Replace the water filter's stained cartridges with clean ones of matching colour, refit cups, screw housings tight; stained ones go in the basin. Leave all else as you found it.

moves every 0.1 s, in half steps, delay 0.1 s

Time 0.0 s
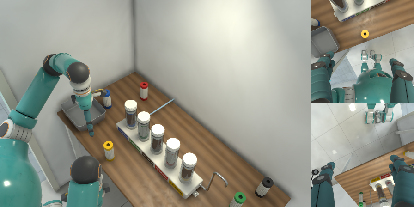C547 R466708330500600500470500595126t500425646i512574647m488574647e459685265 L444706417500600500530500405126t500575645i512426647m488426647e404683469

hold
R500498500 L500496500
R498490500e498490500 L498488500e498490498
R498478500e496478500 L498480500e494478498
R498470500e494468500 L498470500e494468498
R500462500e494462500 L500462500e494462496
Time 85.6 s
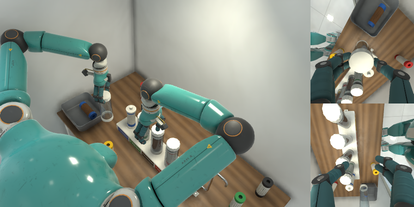C547 R505707400500600500426500433062t500460646i512538647m488538647e557635348 L454715460500600500520500598047t500531644i512468646m488467647e379647457

L542428523500402500500
L542428523500400500500
L543434525500404500500t500462484e545466494
L545446527502412499500
L539462523502430499500
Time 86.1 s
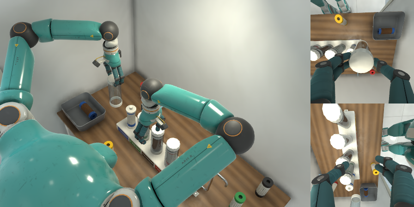C547 R505706400500600500426500433062t500460646i512538647m488538647e557635348 L466696467500600499434500575047t500531645i512468646m488467647e390640456

L529484516500454500500
L517494510500476500500
hold
hold
L500500500502500499500
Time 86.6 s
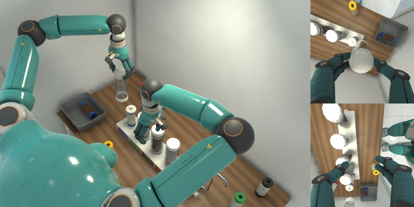C547 R505707400500600500426500433062t500460646i512538647m488538647e557635348 L472692470500600499414500552047t500531645i512468646m488467647e398637456

hold
hold
L510502490
L522502479
L538504467
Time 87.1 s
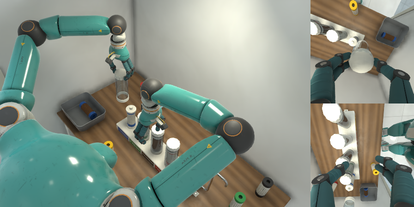C547 R505707400500600500426500433062t500460646i512538647m488538647e557635348 L473693468500600500414500552047t500531645i512468646m488467647e398637456

L545508459
L538520464
L527530475
L513532488
L503526498
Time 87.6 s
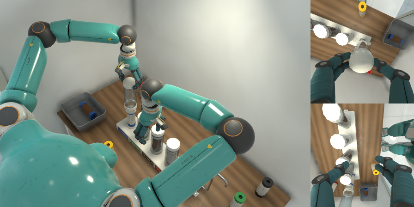C547 R506707400500600500426500433062t500460646i512538647m488538647e557635348 L482698460500600500414500552047t500531645i512468646m488467647e407638456

L500520500
L500514500
L500508500
hold
hold
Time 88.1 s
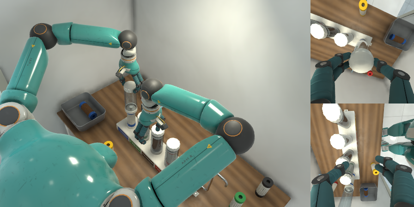C547 R505707400500600500426500433062t500460646i512538647m488538647e557635348 L483702460500600500414500552047t500531645i512468646m488467647e407640456

hold
L498512501
L498528501
L500546500
L500560500
L500568500e505522506
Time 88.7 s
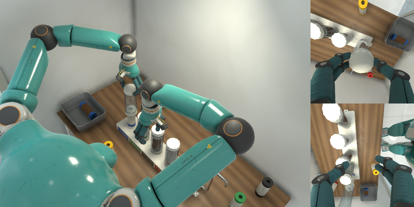C547 R505707400500600500426500433062t500460646i512538647m488538647e557635348 L482708460500600500414500552047t500531645i512468646m488467647e407643457

L500568500
L500562500
L500556500
L500538500
L500524500
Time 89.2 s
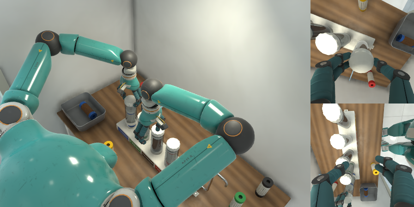C547 R505707400500600500426500433062t500460646i512538647m488538647e557635348 L482726460500600500414500552047t500531645i512468646m488467647e409650459

L500516500
L500512500
L500506500
hold
hold
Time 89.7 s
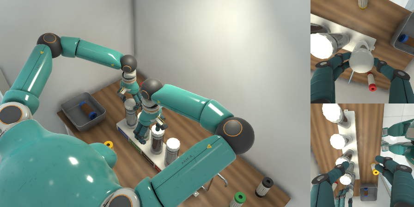C547 R505706400500600500426500433062t500460646i512538647m488538647e557635348 L482730460501600500414501552047t500532645i512468646m488468647e409652459

L503502500500512500500
L503502500500526500500
L503502500500544500500
L503504500501564502500
L503504500501586502500
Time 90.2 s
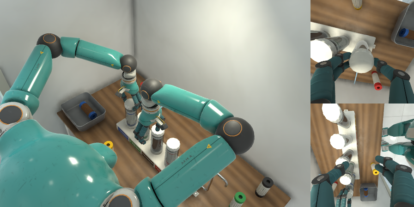C547 R505707400500600500426500433062t500460646i512538647m488538647e557635348 L482730460501600500425501567047t500532645i512468646m488468647e409653460

L503504500500604500500
L503504500500610500500
L502504499501612502500e503504500
L502504499501614502500
L502504499501612502500
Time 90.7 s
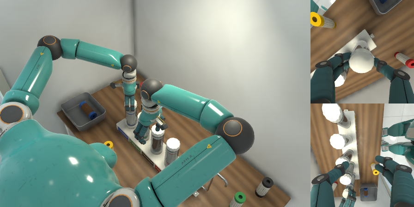C547 R505707400500600500426500433062t500460646i512538647m488538647e557635348 L482730460501600499509501600047t500532645i512468646m488468647e409655460

L502504499501612502500
L500504500501612502500
L500504500501612502500
L500504500500612500500e501504502
L498504501498612501500
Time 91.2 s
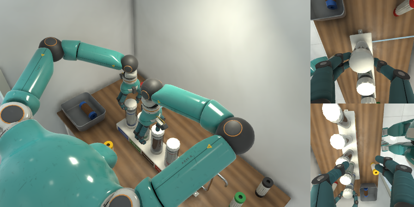C547 R506707400500600500426500433062t500460646i512538647m488538647e557635348 L483730460500600500591500542047t500532645i512468646m488467647e409657460

L498504501501614502500
L498504501501612502500
L498504501501612502500
L498504501500612500500
L498504504500612503500e500502500
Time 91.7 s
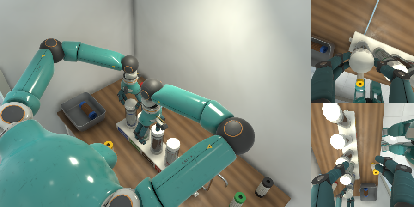C547 R505707400500600500426500433062t500460646i512538647m488538647e557635348 L483731459500600500581500442047t500532645i512468646m488467647e409659461

L498504504500612503500
L498504504501612502500
L499504506500612500500
L501504504501612502500
L501504504501612502500e500500500
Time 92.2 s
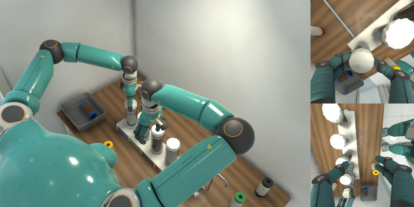C547 R505707400500600500426500433062t500460646i512538647m488538647e557635348 L483731459500600500491500400047t500532645i512468646m488468647e409660461

L501504504500612500500
L502504506500612500500
L504504505501610502500
L504504505501594502500t500463485i500531490m500532489
L504504505500572500500
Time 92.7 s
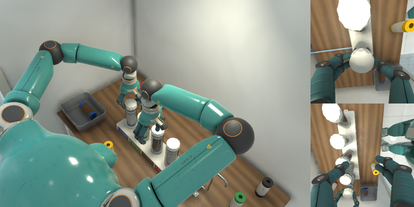C547 R505707400500600500426500433062t500460646i512538647m488538647e557635348 L482731459500600500409500458047t500532645i512468646m488468647e408661461

L504504505500540500500
L504504502502514499500
hold
hold
L502502503498500501500t500471490i500523494m500524493
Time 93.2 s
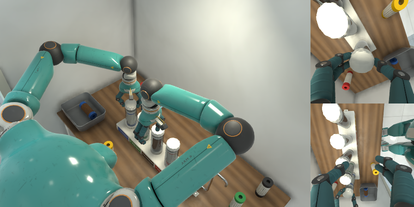C547 R505707400500600500426500433062t500460646i512538647m488538647e557635348 L482731460500600501400500490047t500532645i512468646m488468646e408662461

L501502502498496501500t500490498i500508499m500508499
L500502500500492500500t500501500i500499500m500499500
L499502498500486500500t500502500i500498500m500498500
L499502498500464500500t500502500i500497500m500497500
L499502498500436500500t500503500i500496500m500496500e499492498
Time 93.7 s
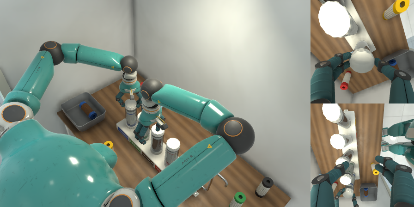C547 R506707400500600500426500433062t500460646i512538647m488538647e557635348 L482731459500600500401500484051t500535645i512467647m488466647e408662461

L498500501500410500500t500507500i500492500m500493500
L498498501499394498500m500493500
L500500500500388497500i500495500m500496500
L500500500502386499500i500499500
L500500500500384500500e504490499
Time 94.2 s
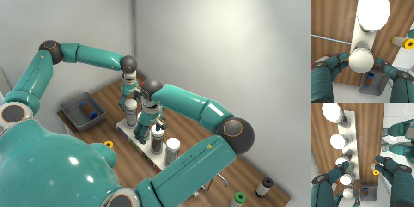C547 R505707400500600500426500433062t500460646i512538647m488538647e557635348 L482731459500600500446500416066t500542645i512459647m488459647e408661461

L502500499500384500500
L501500502502386499500
L501500502500386497500t500500501
L500500500500386497500
L502502499500386500500e503492498
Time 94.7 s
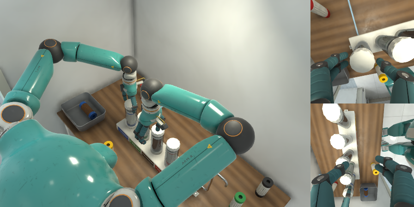C547 R505707400500600500426500433062t500460646i512538647m488538647e557635348 L482731460500600500550500413066t500542645i512459647m488459647e408659461

L502500499500384500500
L500500500500386500500
L500502500499386498500
L501500502500384497500
L500500500502384499500e503488498
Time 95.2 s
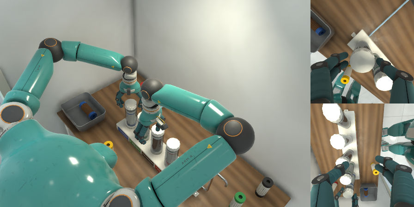C547 R506707400500600500426500433062t500460646i512538647m488538647e557635348 L483731459500600500600500503066t500542646i512459647m488459647e409658461

L500500500500386500500
L502500499500386500500
L500502500500386500500
L501500502500386500500
L501500502502386499500e503486498
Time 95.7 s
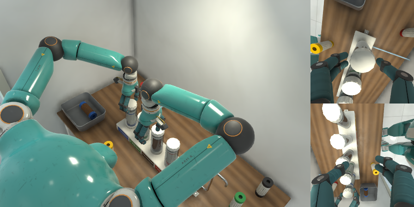C547 R506707400500600500426500433062t500460646i512538647m488538647e557635348 L483731459500600500543500590066t500542646i512459647m488459647e409656460

L500500500502384499500
L500500500499384498500
L500500500499386498500
L501500502502390499500
L500500500502406499500
